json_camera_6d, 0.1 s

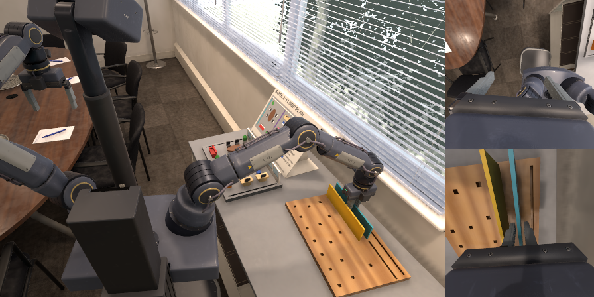R 523 233 1123, 2 79 62, 97 -15 17, 18. L -549 -139 913, 2 79 62, 100 -6 5, 110. Base. Camera 958, -2 -79 -62
{"right": {"position": [0.523, 0.233, 1.123], "rotation": [-0.226, -0.600, 0.768, 0.974, -0.153, 0.167], "gripper": 0.018}, "left": {"position": [-0.549, -0.139, 0.913], "rotation": [-0.077, -0.613, 0.786, 0.997, -0.060, 0.050], "gripper": 0.110}, "base": [0.000, 0.000, 0.000]}

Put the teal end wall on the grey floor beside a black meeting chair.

{"right": {"position": [0.523, 0.233, 1.122], "rotation": [-0.227, -0.600, 0.768, 0.974, -0.154, 0.167], "gripper": 0.000}, "left": {"position": [-0.549, -0.139, 0.913], "rotation": [-0.077, -0.614, 0.786, 0.997, -0.061, 0.050], "gripper": 0.110}, "base": [0.000, 0.000, 0.000]}
